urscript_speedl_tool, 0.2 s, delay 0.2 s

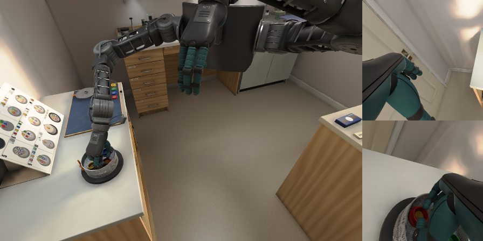R -339 618 450, 0 100 -1, -30 -1 -96, 10, tips 17 29 107, 18 63 108, 6 44 68, -10 41 61. L 23 199 378, 0 100 0, 42 0 91, 96, tips 15 12 123, 21 -106 124, 4 -106 125, -13 -107 122. Base. Camera 1537, -3 67 75, 100 4 0

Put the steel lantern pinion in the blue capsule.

speedl(in_tool([-0.022, -0.061, -0.083, 0.00, -0.02, -0.07]), a=5) # right
rq_move(231) # right
set_thumb([0.000, 0.000, 0.000]) # right
set_index([0.000, 0.000, 0.000]) # right
set_middle([0.000, 0.000, 0.000]) # right
set_ring([0.000, 0.000, 0.005]) # right
speedl(in_tool([0.000, 0.000, 0.000, 0.00, 0.00, 0.00]), a=5) # left
rq_move(0) # left
set_thumb([0.000, 0.000, 0.000]) # left
set_index([0.000, 0.000, 0.000]) # left
set_middle([0.000, 0.000, 0.000]) # left
set_ring([0.000, 0.000, 0.000]) # left
set_base([0.000, 0.000, 0.00])
